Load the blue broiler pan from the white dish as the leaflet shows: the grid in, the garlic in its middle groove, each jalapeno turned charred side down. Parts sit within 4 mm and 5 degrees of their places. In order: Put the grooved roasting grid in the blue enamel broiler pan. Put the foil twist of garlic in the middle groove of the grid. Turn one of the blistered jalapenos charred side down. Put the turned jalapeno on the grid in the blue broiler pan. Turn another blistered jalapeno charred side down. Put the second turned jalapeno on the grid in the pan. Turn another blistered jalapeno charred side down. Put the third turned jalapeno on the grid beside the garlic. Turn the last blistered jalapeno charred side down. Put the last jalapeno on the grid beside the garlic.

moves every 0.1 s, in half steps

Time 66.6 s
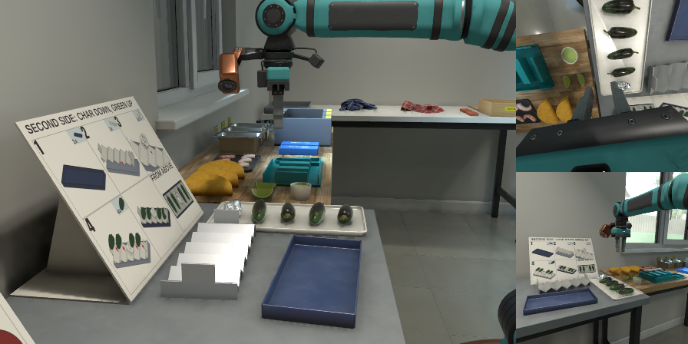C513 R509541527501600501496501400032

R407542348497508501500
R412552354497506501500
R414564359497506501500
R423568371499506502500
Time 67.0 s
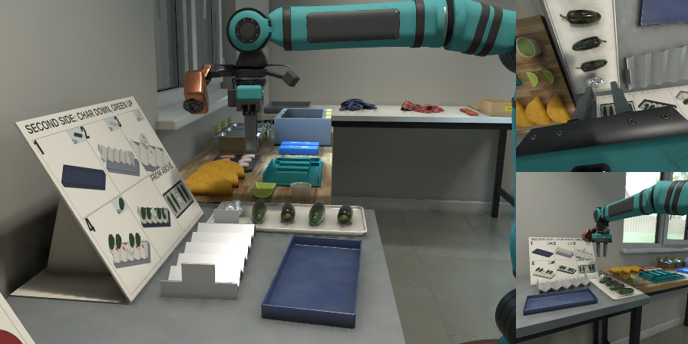C513 R495550504501600501492501400032

R430566386499506502500
R445556409
R460542433497504501500
R475526457
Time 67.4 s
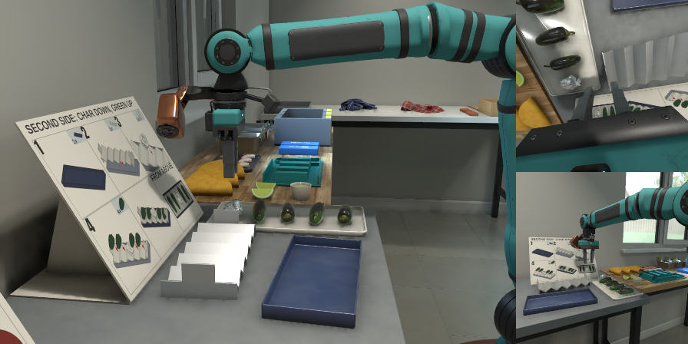C513 R486559490500600501490501401032

hold
R495504490
hold
hold
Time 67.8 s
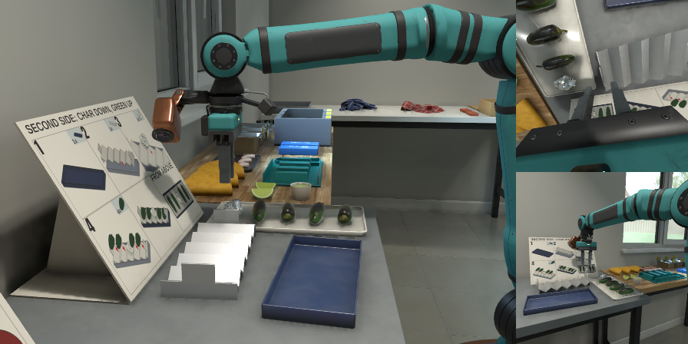C513 R484560488500600500489500401032

hold
hold
hold
hold
R504496501
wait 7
R502514501
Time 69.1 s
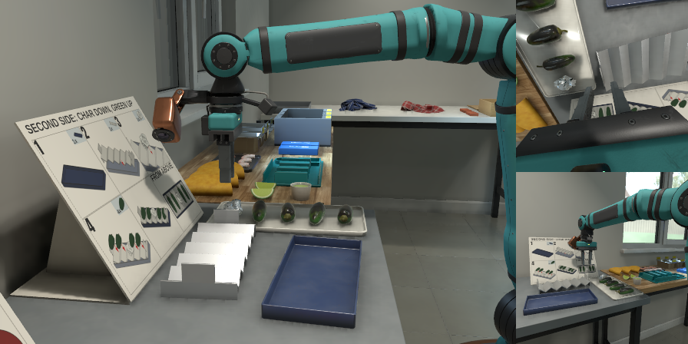C513 R485560488500600500489500401032

R500532500
R500560500
R498580499500498500500
R498588499
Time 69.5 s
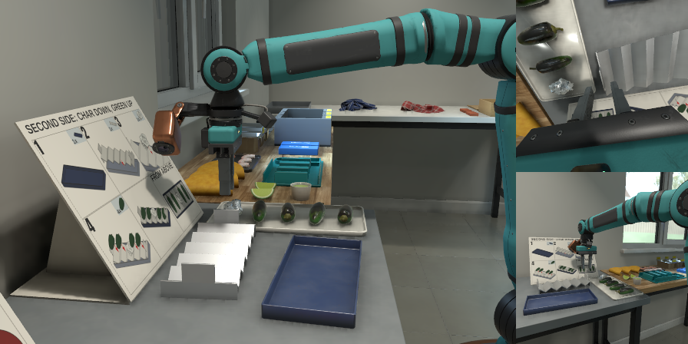C513 R484568488500600500490500401032

R500584500
R502564501
R502544501
R502524501
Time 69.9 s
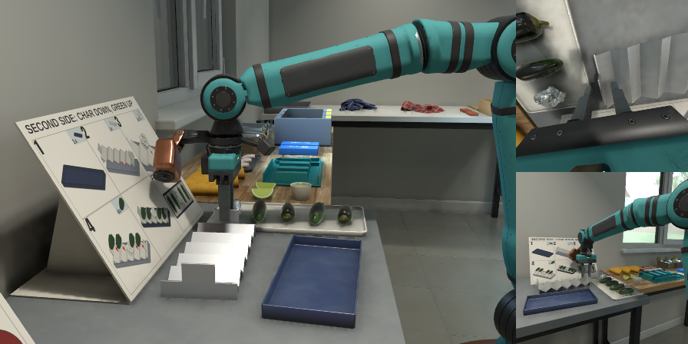C513 R484580488500600500490500400032

hold
hold
R502500501500500500468
hold
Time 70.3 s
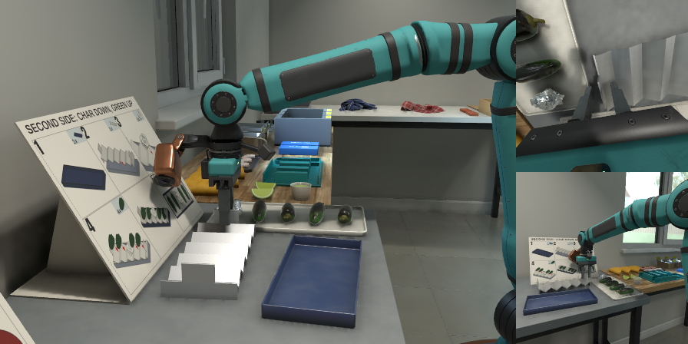C513 R484581488500600500490500400022

hold
hold
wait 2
R503490499
R503480499
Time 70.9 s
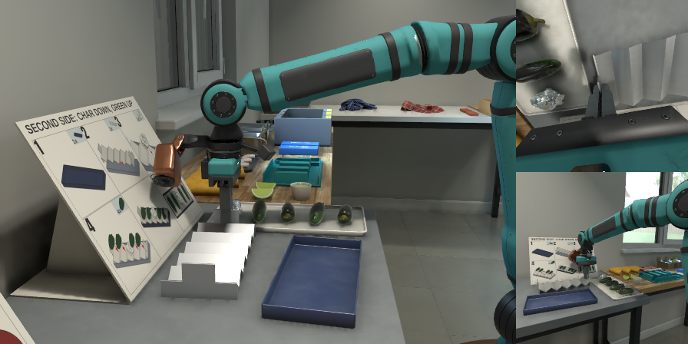C513 R484581488500600500490500400003

R504464499
R508450496
R522440491497502501500
R540442482497504501500
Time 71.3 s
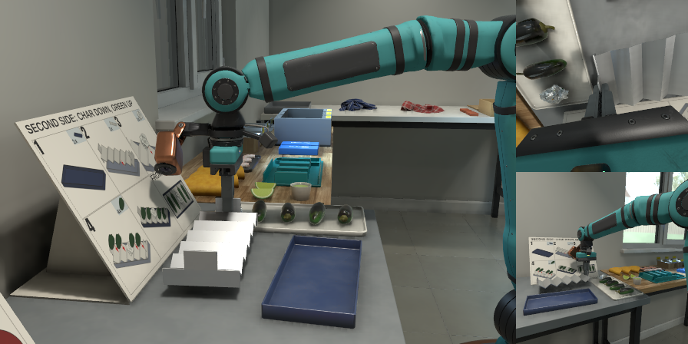C513 R486574487500600501490501401003

R569452472496506501500
R594466461496508501500
R619476451496508501500
R632486445496510501500
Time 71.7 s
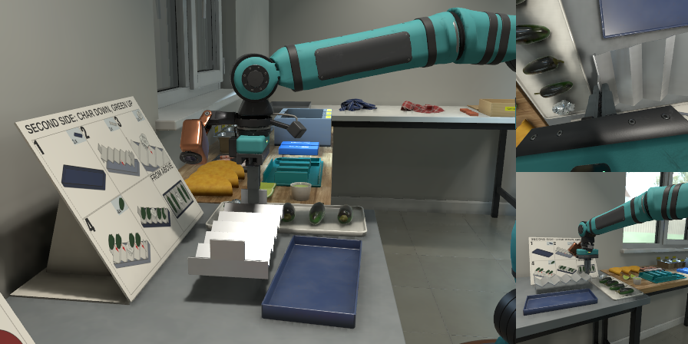C513 R500569481500600500486500401003

R637496442496510499500
R637504442496510499500
R629510448496510499500
R614514453496508499500
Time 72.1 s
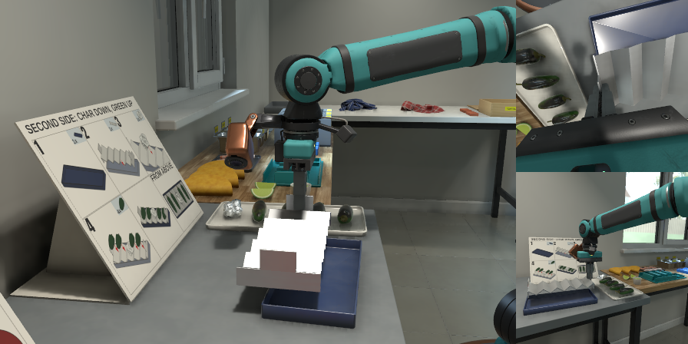C513 R521570472500600500480500402003

R589516464496506501500
R562514473497504501500
R538508484
hold
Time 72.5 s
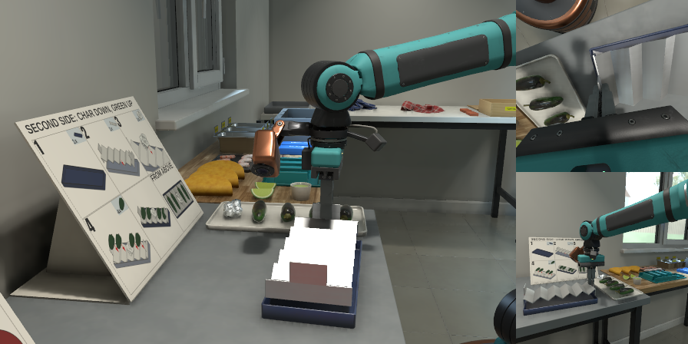C513 R531573468500600501478500402003

hold
hold
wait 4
R502498501496502501500
R502502505
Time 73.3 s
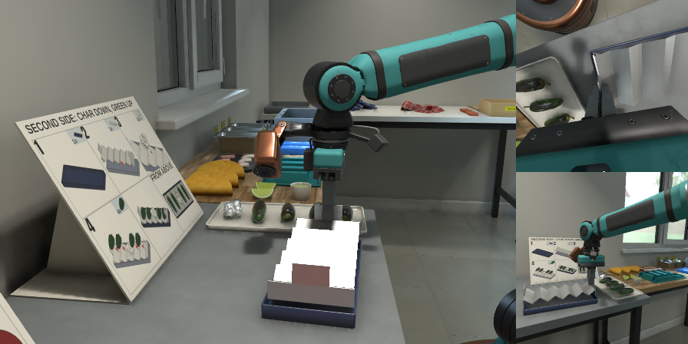C513 R531573468500600500478500403003

R502506507
R502508507
R502510507496500501500
R502510505
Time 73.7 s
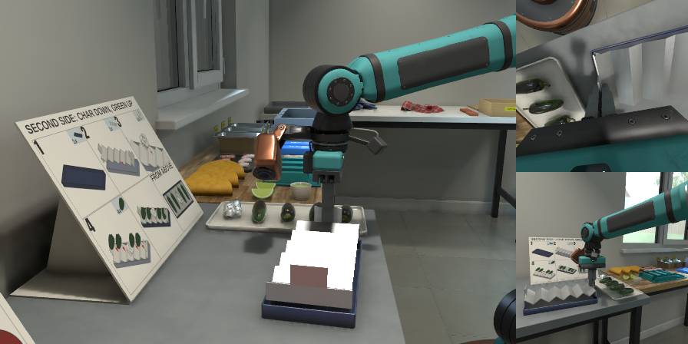C513 R531575469500600499477499403003

R501510503
R502512501
R502512501
R502512501
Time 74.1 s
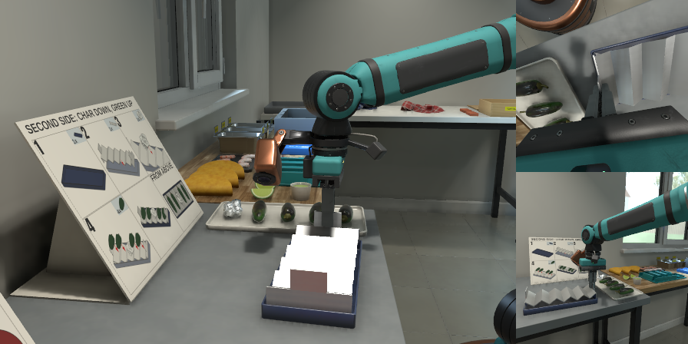C513 R531577469500600499477499403003

R502512501
R502512501
R502510501
R502510501500500500519
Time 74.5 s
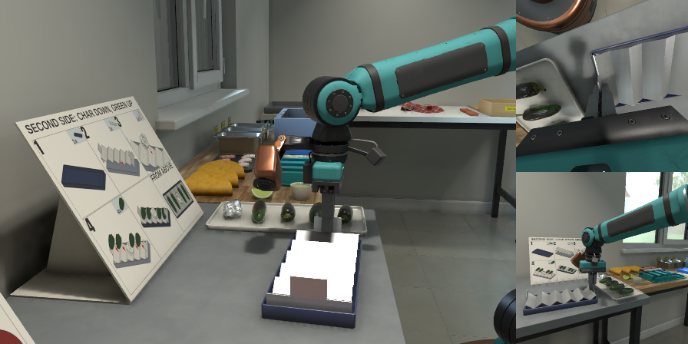C513 R531580470500600499477499403003

hold
hold
hold
hold
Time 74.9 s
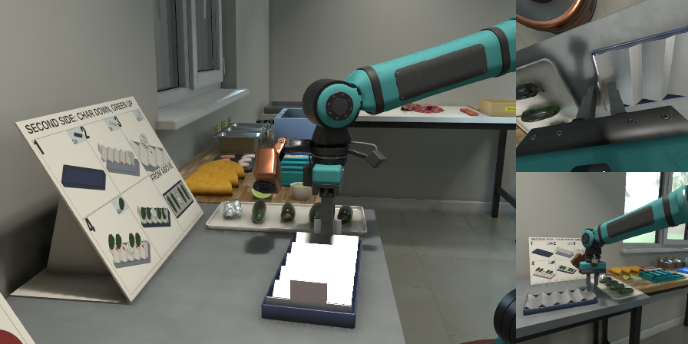C513 R531580470500600499477499403022

hold
R500494500
R500490500
R502482501
R502474501
